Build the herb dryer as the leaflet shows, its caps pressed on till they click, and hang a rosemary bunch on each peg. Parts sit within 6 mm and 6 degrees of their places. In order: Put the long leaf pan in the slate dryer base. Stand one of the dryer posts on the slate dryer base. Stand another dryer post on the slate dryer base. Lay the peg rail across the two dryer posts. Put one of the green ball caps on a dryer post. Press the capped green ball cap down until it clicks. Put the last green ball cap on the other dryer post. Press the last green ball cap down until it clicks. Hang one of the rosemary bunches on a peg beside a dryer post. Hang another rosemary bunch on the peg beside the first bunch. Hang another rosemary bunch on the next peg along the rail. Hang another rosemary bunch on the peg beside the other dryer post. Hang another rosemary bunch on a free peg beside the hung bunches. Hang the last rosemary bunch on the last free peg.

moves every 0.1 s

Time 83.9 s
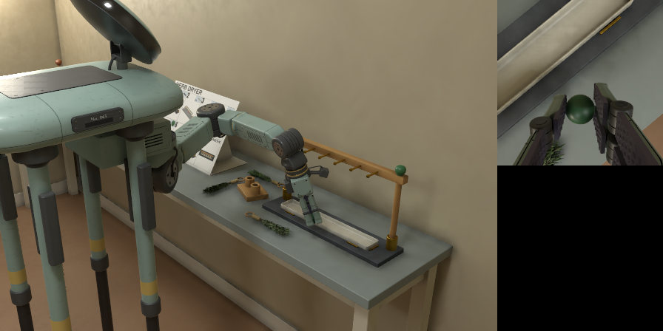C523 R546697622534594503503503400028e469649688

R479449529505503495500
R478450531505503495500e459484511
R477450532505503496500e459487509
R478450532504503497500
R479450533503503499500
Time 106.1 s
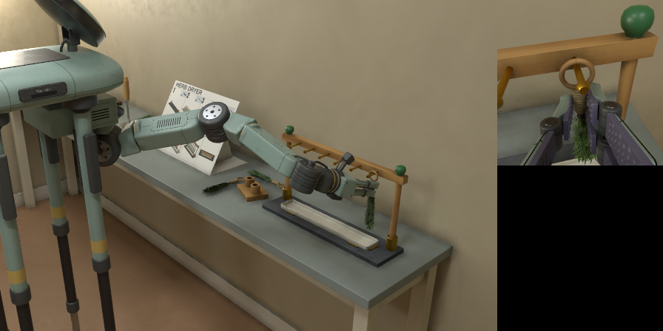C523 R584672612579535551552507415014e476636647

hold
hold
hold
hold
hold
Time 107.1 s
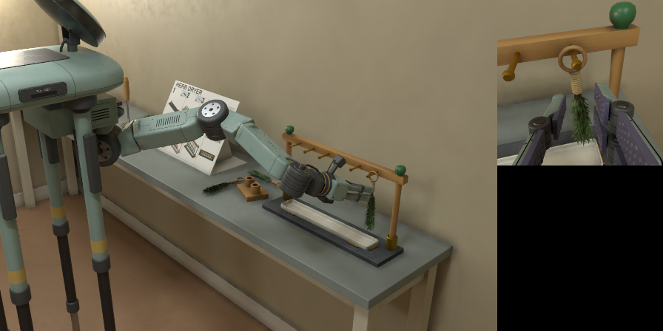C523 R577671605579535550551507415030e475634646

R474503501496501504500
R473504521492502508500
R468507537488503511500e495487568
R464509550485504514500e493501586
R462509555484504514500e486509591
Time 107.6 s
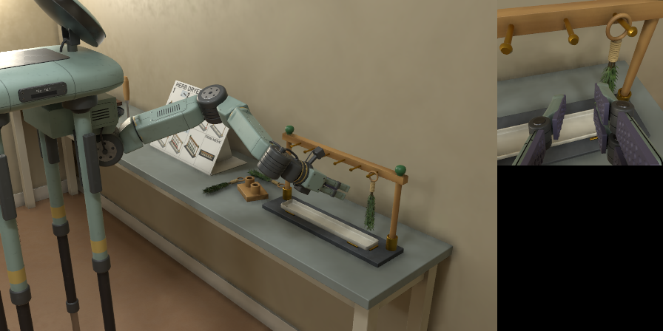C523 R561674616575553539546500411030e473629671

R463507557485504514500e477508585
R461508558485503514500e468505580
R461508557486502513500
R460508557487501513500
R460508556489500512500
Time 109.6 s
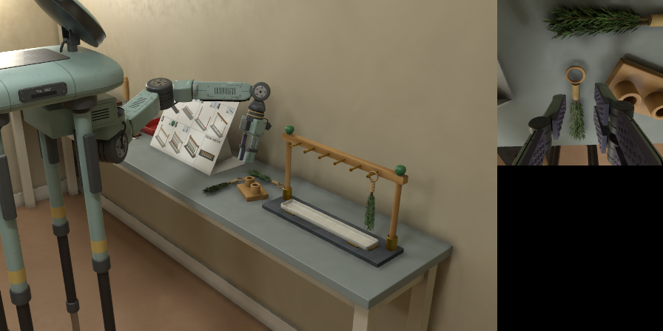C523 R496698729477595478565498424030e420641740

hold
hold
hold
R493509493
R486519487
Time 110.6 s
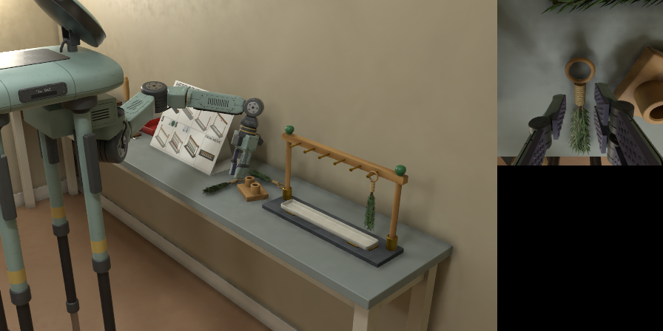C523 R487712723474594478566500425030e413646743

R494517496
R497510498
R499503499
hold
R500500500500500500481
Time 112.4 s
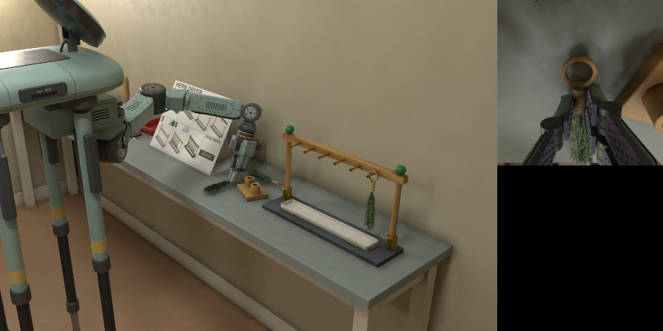C523 R486713722474594478566500425013e412647743

R502469496501500499500
R504469491503500498500
R510470479507500494500
R516470466510501491500
R521471455513501488500
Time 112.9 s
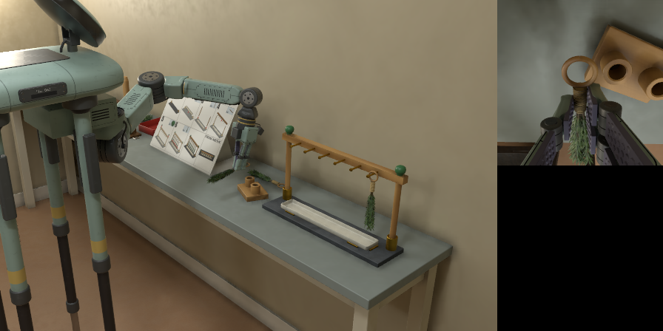C523 R490699714482597487566502425013e412636741

R524472450514501486500
R526475447515501485500e524483486
R528477447514501485500e531490484
R530481446514501486500e540497481
R531483446514502486500e544494474
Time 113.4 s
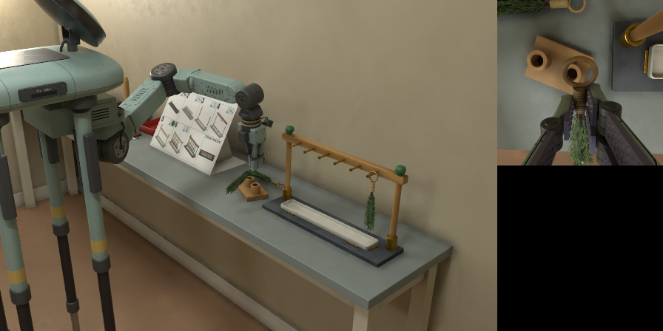C523 R505685685509598516565506424013e427627732

R532487446513502485500e545494469
R533488445513502485500e548498464
R534491446512501485500e547496458
R535493445512501484500e545491451
R535494447512501484500e539488447
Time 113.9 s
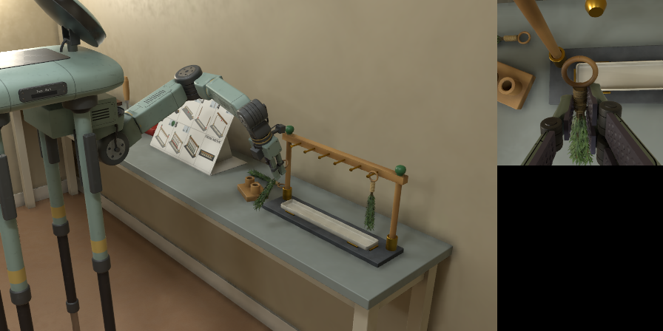C523 R523680656534586537565507424013e451624712

R535494446512502484500e537491442
R537494447512502484500e533495439
R539493447513502483500e530499436
R541492450512501482500
R543490454512501481500
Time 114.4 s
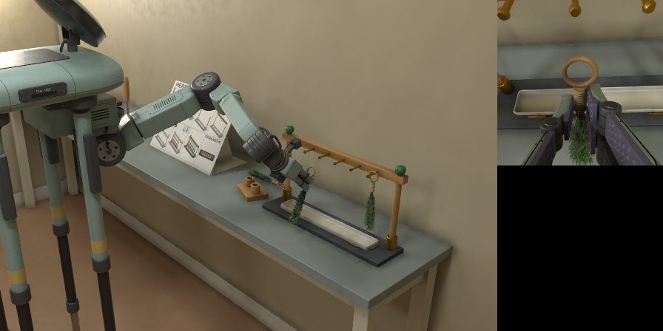C523 R543677630557563553566504425013e468622681

R547489458512502481500
R549487461512502481500
R545487469510502483500
R536489478508502486500
R522493490505501492500
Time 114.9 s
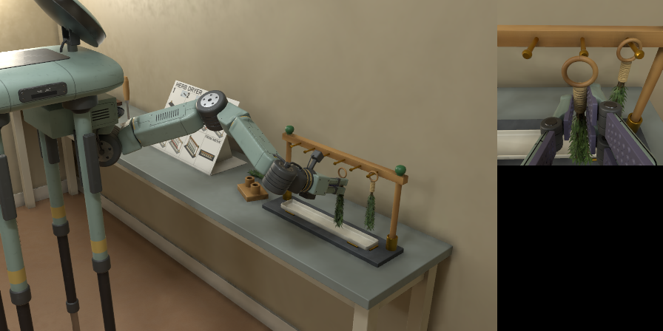C523 R564671613572535560564499423013e474629653

hold
hold
hold
hold
hold
hold
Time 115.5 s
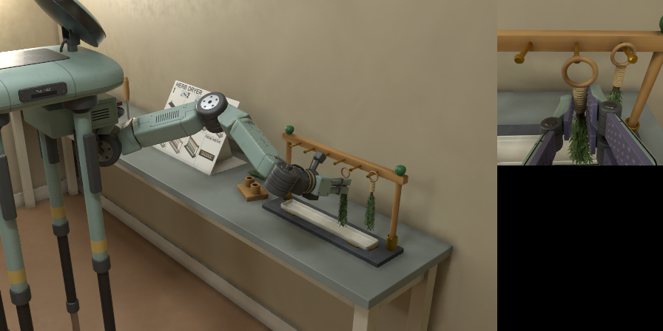C523 R565670613572533560564499423013e474630651

R501500502
hold
hold
hold
R506501507501500500500
R513501514502500500500
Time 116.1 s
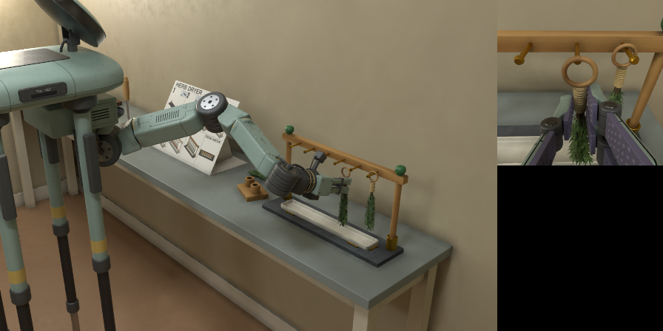C523 R566670614572533560564499423013e474630651

R516501517
R514500513
R513500511
R513501511
R510504508
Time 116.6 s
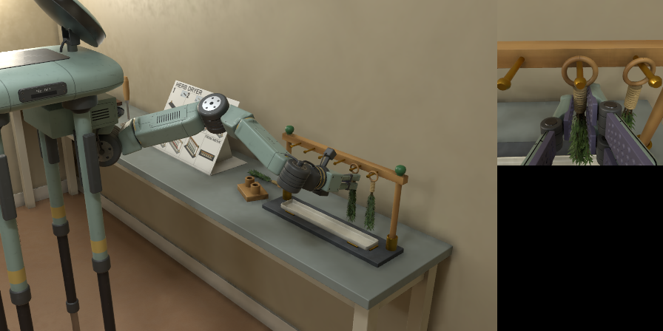C523 R573671621572532561565500424013e475632654

R505506504
R501505502
R500502501
hold
hold
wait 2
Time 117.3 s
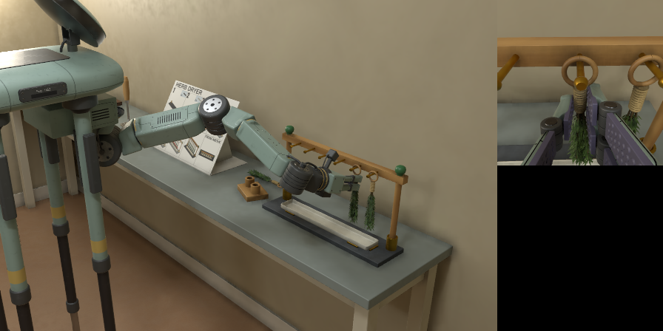C523 R575673623572532561564500423013e475633654

R500499499
hold
R499499499
hold
R500500500
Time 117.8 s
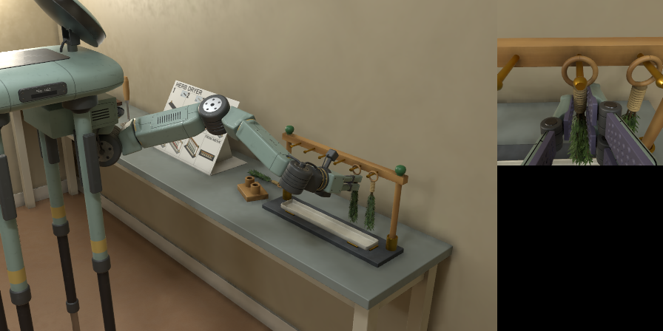C523 R575672622572532561564500423013e475633654

R500500500501500500517
hold
R500500500
hold
hold
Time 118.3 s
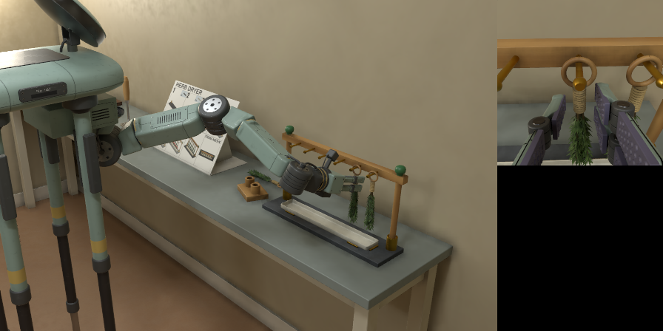C523 R575672622572532561564501423030e475633654

hold
R498500499
R491500492
R482500484
R477500478499500500500
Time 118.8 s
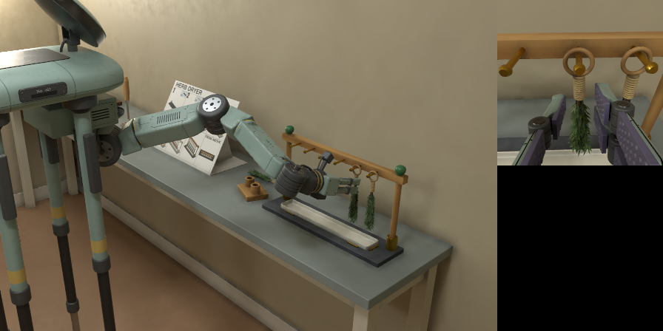C523 R570672618573532561564501423030e475632653

R476500480499500501500
R476500490499502503500
R476501502498504507500
R472503519496507512500
R468504532495511517500e489484565
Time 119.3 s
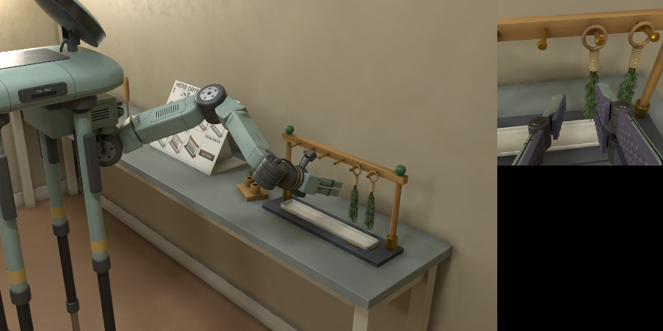C523 R556673618573543554558505418030e473626661

R464504544494514520500e484496585
R461504550493517521500e478512595
R462504552494518520500e469519593
R462504554494519519500e458515587
R463503554495519517500e450511577
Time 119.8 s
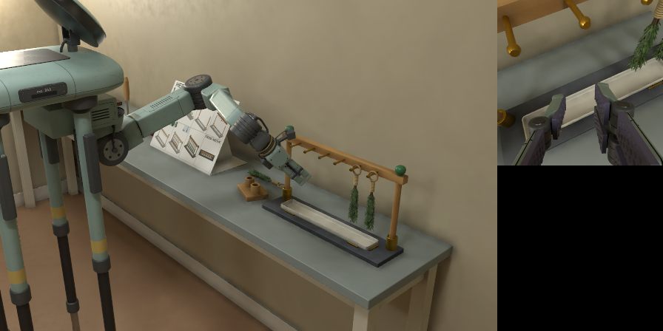C523 R536675643565571525526510404030e459630705

R464502554496519516500
R465503556496518516500
R468503558497518515500
R474503559498517514500
R479503561499516514500e452512530
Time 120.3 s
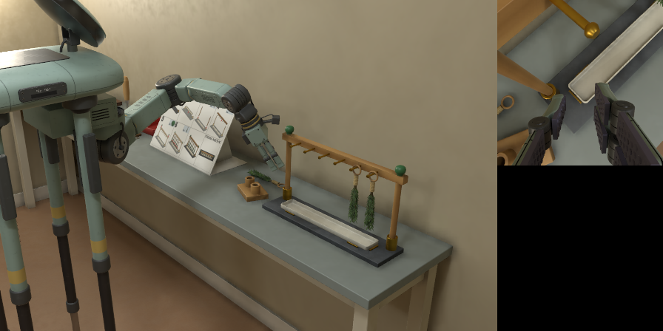C523 R520676672549587503492507401030e431637733

R487504565499516514500e462511521
R495505565499516514500
R503509565501517516500
R509513560503518517500
R515519550507520518500
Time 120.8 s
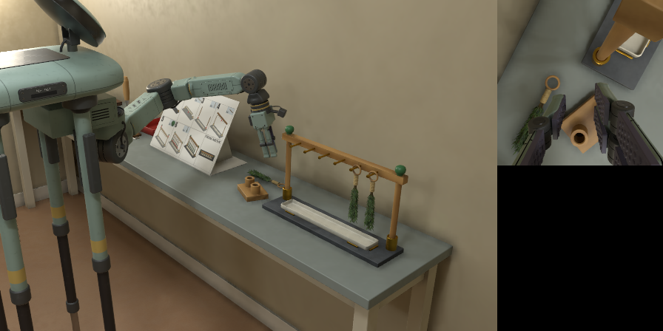C523 R519681704523597492461502408030e421642739

R519523537510521518500
R520527524512522517500
R520528513513522517500
R518527504513520515500
R516523499511517513500
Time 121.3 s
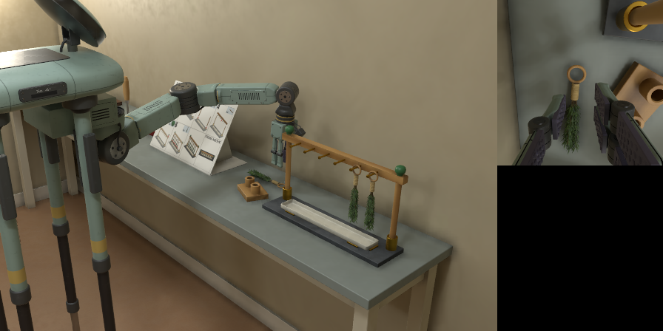C523 R529694713493599508430500429030e443642727

R509515498507510508500
R504506499504504503500
hold
hold
hold
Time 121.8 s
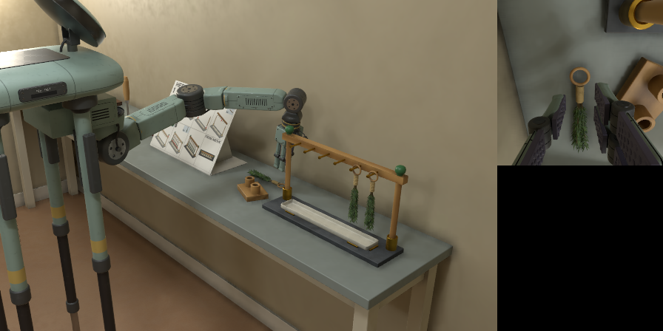C523 R530697713488598513426500433030e449642722

hold
R495511506
R490522512
R487530515
R489528513
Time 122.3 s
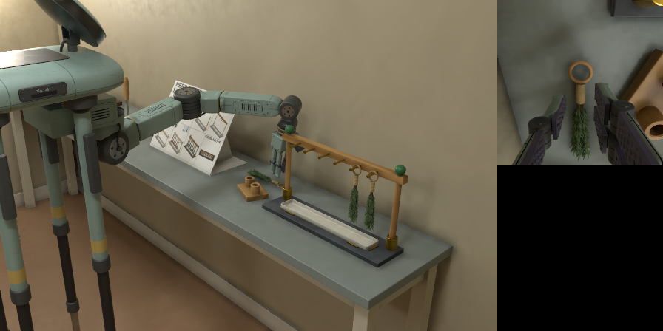C523 R526706717489598513426500433030e445646726

R491526509
R494524507
R496522505
R497518503
R498511501
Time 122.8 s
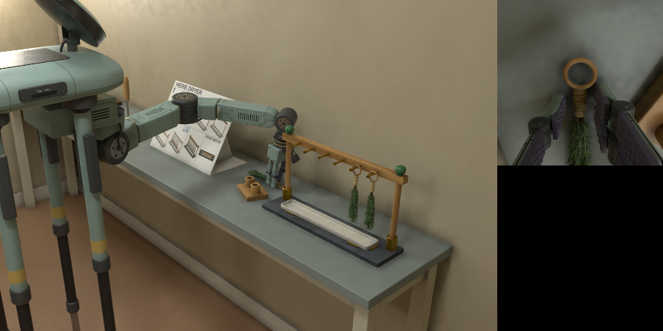C523 R524717720488598513426500433030e442651729

hold
R500500500500500500480
hold
hold
hold
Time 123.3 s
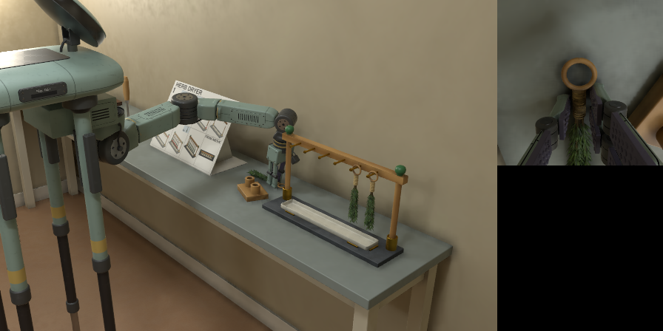C523 R524717720488598513426500433017e442652729

hold
hold
hold
R500500500500500500494
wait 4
R500488501
R500475501
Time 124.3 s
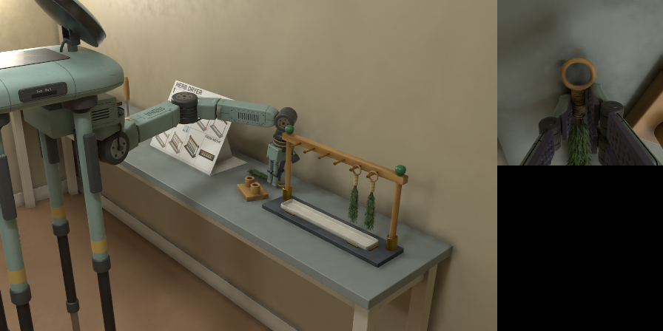C523 R524714720489598513426500433016e442651729

R497467500499498498500
R492469499499496496500
R483469497498490491500e470490518
R474468493498485485500
R470469487497481481500
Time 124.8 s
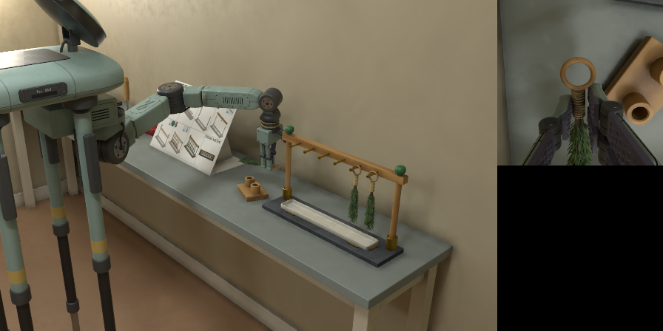C523 R516697718504599511438511422016e430644736

R472472479496480479500
R479475467496480478500
R486476457498481478500
R497479448499483480500e495492500
R506482441501485480500e515489493
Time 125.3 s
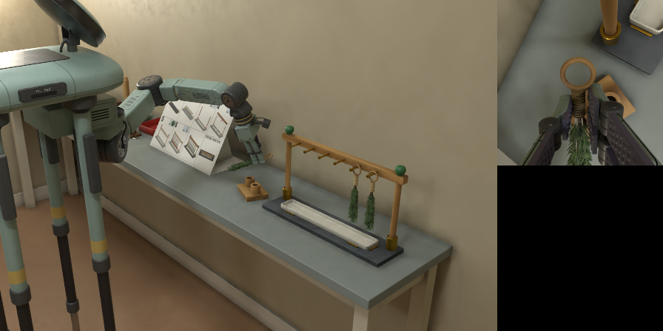C523 R509685698537592515474525407016e412640742

R513486439502487481500
R517487439502487482500
R521490439501488482500
R524492440502488482500
R527493441502488481500
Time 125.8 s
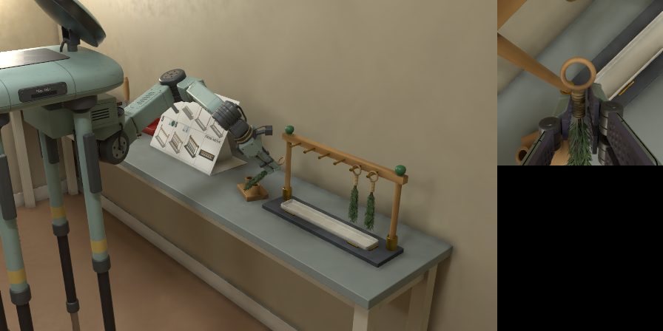C523 R518680670558577528502533406016e435631729

R528493443501488481500
R531493444500488479500
R533493447500487478500
R537492449499486476500
R540491453499485475500
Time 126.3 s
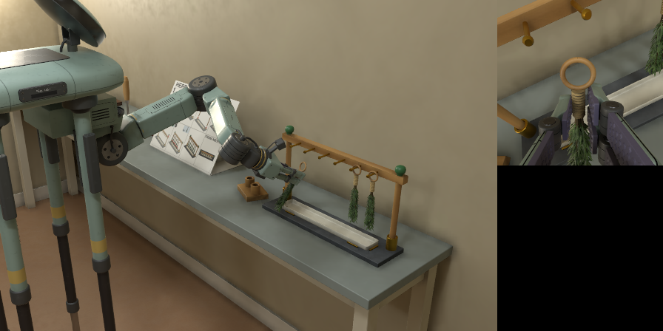C523 R535676642573552544535527410016e463629700

R542490459498484475500
R542489467498485475500e524506433
R536490477499487478500e514500443
R530489485500490481500e507496453
R517494493499495489500e502495473
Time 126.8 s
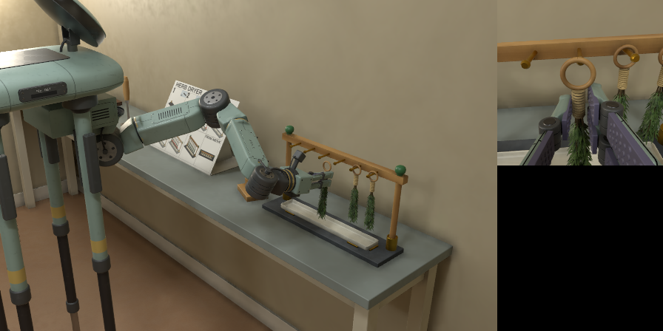C523 R555670625575520563564503423015e474632667

R507498499e500497491
R501500503500500500500
hold
hold
hold
R501501501
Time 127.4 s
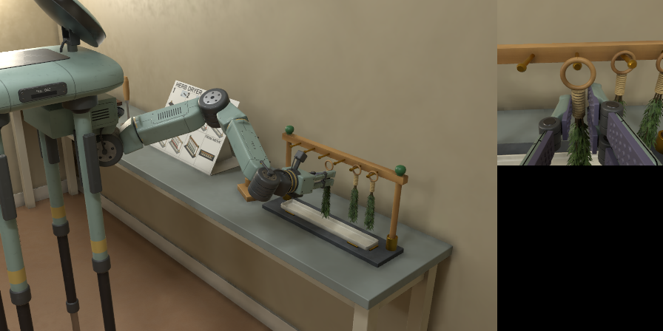C523 R556670625575519563564502423015e474631665

hold
hold
hold
R507501507500500499500
R514501513501500498500
R517501515
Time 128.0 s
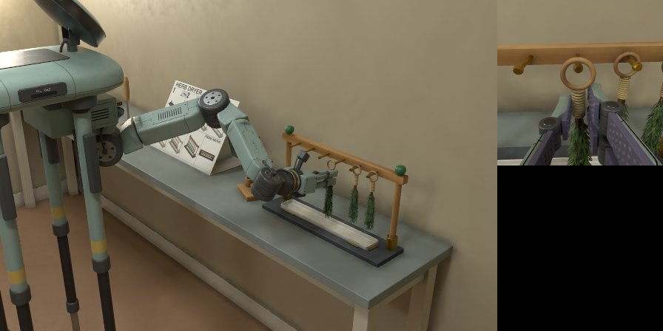C523 R559670628575518564564502423015e474632666

R514500512
R513500512
R513500512
R509504508
R505506504
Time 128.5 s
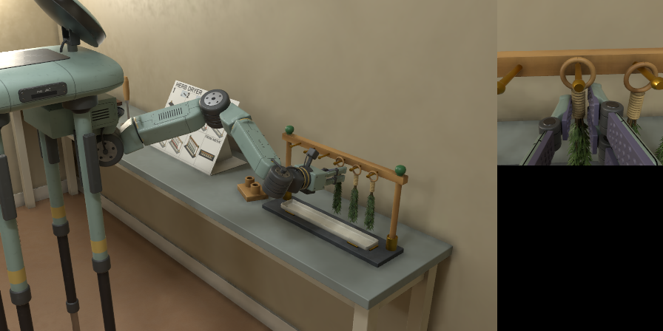C523 R565671634575517564564502423015e475633669

R502505501
hold
hold
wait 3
R499499499
hold
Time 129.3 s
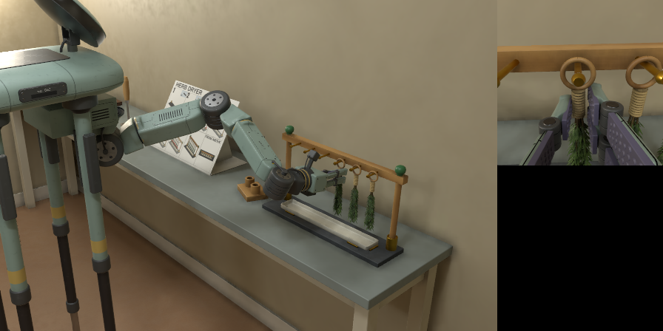C523 R566672634575517563564502423015e475634669

hold
hold
R500500500500500500514
hold
hold
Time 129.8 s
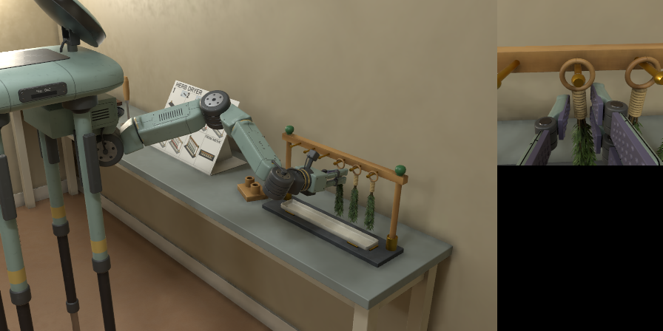C523 R566672634575517563564502423025e475634669

hold
hold
hold
R498500499
R490500491
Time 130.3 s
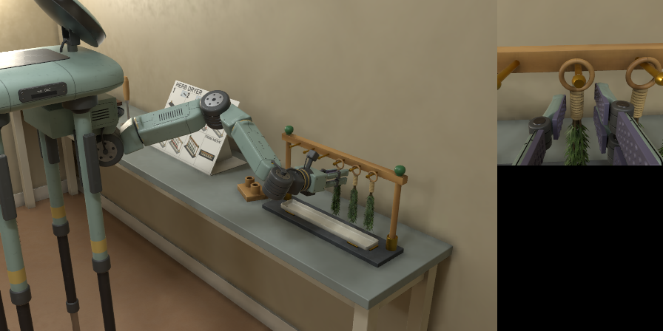C523 R565672634575517563564502423030e475634669

R482500483
R476500479
R476500482
R475500493497501503500
R474500506494502506500
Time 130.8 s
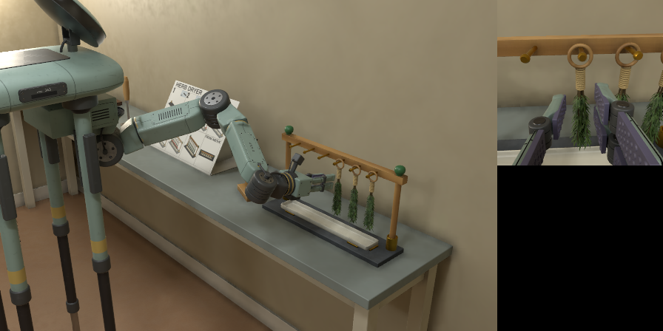C523 R553672626576521562563502422030e475632667

R469501524490503510500
R464502537487504513500
R460501547485505515500e469483573
R457500552485506515500
R457499553486505515500
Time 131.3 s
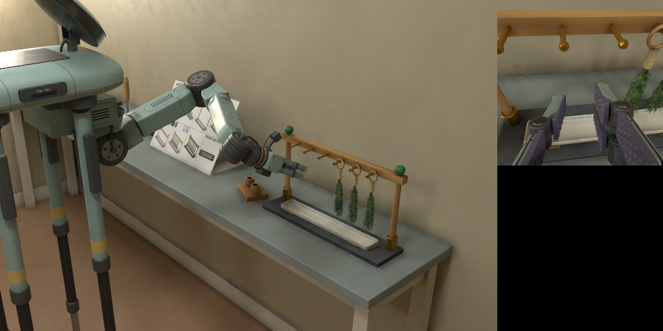C523 R533673646573550546555496417030e462625698

R458499553487505514500
R457498554488504513500
R457497552489503511500
R456495553491502510500
R456494552493501509500
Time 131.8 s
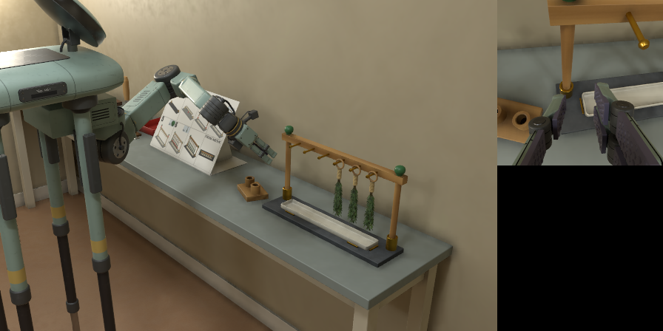C523 R511671672564571530551491415030e431628731

R456493551495500509500
R455492552496498508500
R456491551497497507500
R456490550499497506500
R455489551500496506500
